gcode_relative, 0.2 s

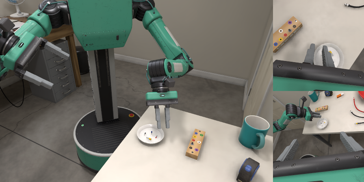R 656 -226 301, 20 80 -57, 83 -44 -33, 110. L 738 94 68, 60 -13 -79, -22 -97 -1, 20. Camera 1236 -165 558, -81 26 -53, 30 95 0

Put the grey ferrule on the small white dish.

T1 G91 G1 X0.2 Y0.3 Z-0.1
T2 G91 G1 X28.3 Y29.9 Z5.4 A0.0 B0.0 C3.5 S20.1
